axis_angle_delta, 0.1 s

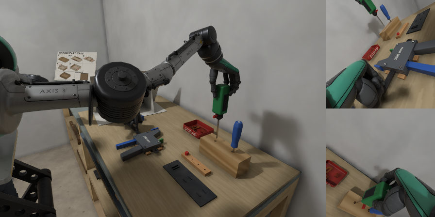R 719 -189 286, 3 -7 -100, 100 -2 3, 36, tips 15 21 124, 21 71 126, 4 73 125, -14 64 121, -27 66 109. L 517 132 41, 21 -16 -96, -76 59 -27, 0, tips 21 -44 80, 17 -50 125, 7 -43 74, -10 -40 66, -23 -38 59. Base. Camera 190 -629 508, 49 77 -40, 84 -53 0

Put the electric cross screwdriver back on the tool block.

right position: -0.1 0.0 -0.1; rotation: 0.29 -0.46 -0.84 0.9; gripper: 2.1; thumb: 0.0 3.8 -1.4; index: 0.0 -2.1 -0.7; middle: 0.0 -1.5 -0.5; ring: 0.2 -0.5 -0.2; little: 0.0 0.0 0.0
left position: -0.1 0.0 -0.3; rotation: 0.55 0.83 0.06 0.3; thumb: 0.0 0.0 0.1; index: -0.1 -0.6 0.1; middle: 0.0 0.0 0.0; ring: 0.0 0.0 0.0; little: 0.0 0.0 0.0
base: 0.0 0.0 0.0
